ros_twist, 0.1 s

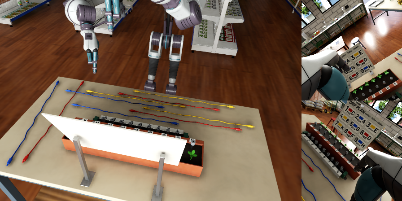R 696 -282 248, 5 4 -100, 94 32 6, 83, tips 21 -14 152, 22 125 154, 8 54 93. L 842 -94 556, 0 0 -100, -100 0 0, 83, tips 21 14 152, 22 -125 154, 8 -54 94. Base. Camera 1590 177 861, -74 -13 -66, -20 98 4

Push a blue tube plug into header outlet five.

right_twist: {linear: {x: -0.026, y: 0.055, z: -0.015}, angular: {x: -0.05, y: 0.13, z: 0.22}}
right_gripper: {position: 0.083}
right_thumb: {thumb_x: 0.000, thumb_y: 0.000, thumb_z: 0.000}
right_index: {index_x: 0.000, index_y: 0.000, index_z: 0.000}
right_middle: {middle_x: 0.000, middle_y: 0.000, middle_z: 0.000}
left_twist: {linear: {x: 0.000, y: 0.000, z: 0.000}, angular: {x: 0.00, y: 0.00, z: 0.00}}
left_gripper: {position: 0.083}
left_thumb: {thumb_x: 0.000, thumb_y: 0.000, thumb_z: 0.000}
left_index: {index_x: 0.000, index_y: 0.000, index_z: 0.000}
left_middle: {middle_x: 0.000, middle_y: 0.000, middle_z: 0.000}
cmd_vel: {linear: {x: 0.000, y: 0.000}, angular: {z: 0.00}}
